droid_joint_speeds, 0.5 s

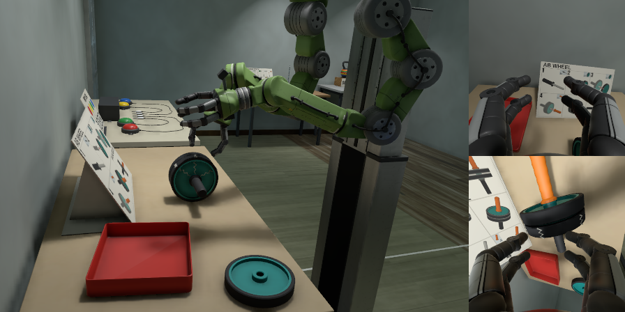R joints -20 -23 36 106 35 -114 -109, 460 -72 192, 42 10 -90, -89 27 -38, 59, tips 18 -38 147, 18 38 147, -18 38 147, -18 -37 147. L joints -21 -42 52 100 146 43 -72, 558 79 338, 96 -11 -25, -9 -99 12, 52, tips 18 34 146, 18 -34 147, -18 -34 147, -18 34 147. Torso joints 829. Base. Camera 737 1020 536, -32 -90 -31, -95 31 7

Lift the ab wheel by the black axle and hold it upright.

[-0.32, 0.03, -0.12, -0.02, -0.25, 0.20, -0.28, 0.53, 0.000, 0.000, 0.000, 0.000, 0.000, 0.000, 0.000, 0.000, 0.000, 0.000, 0.000, 0.000, -0.01, -0.02, -0.07, 0.00, -0.08, -0.15, -0.01, 0.59, 0.000, 0.000, 0.000, 0.000, 0.000, 0.000, 0.000, 0.000, 0.000, 0.000, 0.000, 0.000, 0.000, 0.000, 0.000, 0.000]
